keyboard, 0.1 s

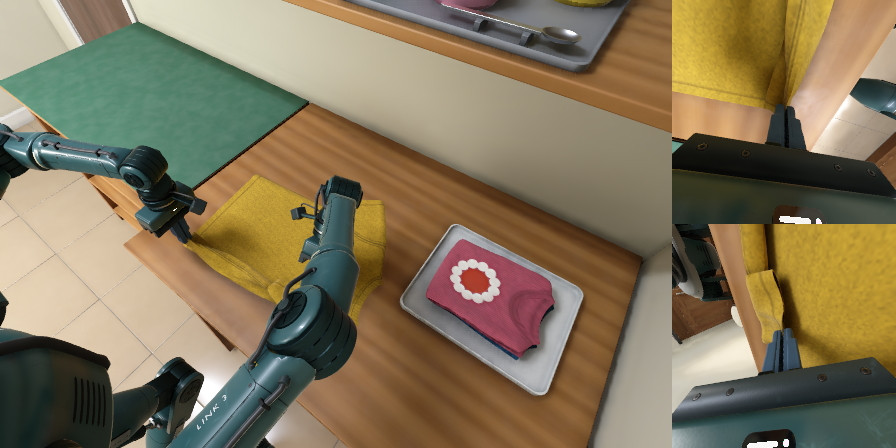R -59 653 315, -31 78 -53, 36 62 70, 2. L -350 648 445, -1 100 -3, -52 -3 -86, 2. Base. Camera 1492, -1 81 59, 100 1 0

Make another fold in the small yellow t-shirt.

R> d2 r4 w4 i1 q1 x2 L> d2 r1 w3 x2
